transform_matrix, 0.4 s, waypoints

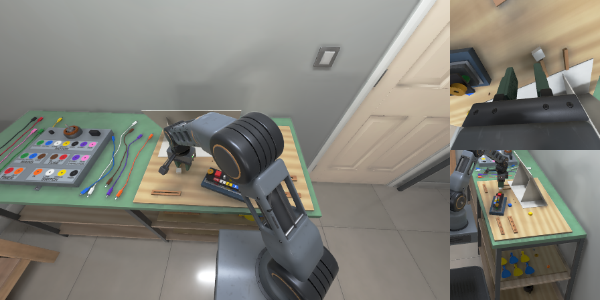R 417 358 79, 3 8 -100, 25 96 9, 32. Base. Head 2 50. Camera 17 170 661, 64 2 -77, 4 -100 0
matrix: -0.968 0.250 0.026 0.417 0.251 0.964 0.083 0.358 -0.004 0.087 -0.996 0.079; gripper: 0.032
base: 0.000 0.000 0.000
head: 0.038 0.875

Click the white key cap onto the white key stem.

matrix: -0.987 -0.163 0.005 0.427 -0.163 0.987 -0.003 0.393 -0.004 -0.004 -1.000 0.049
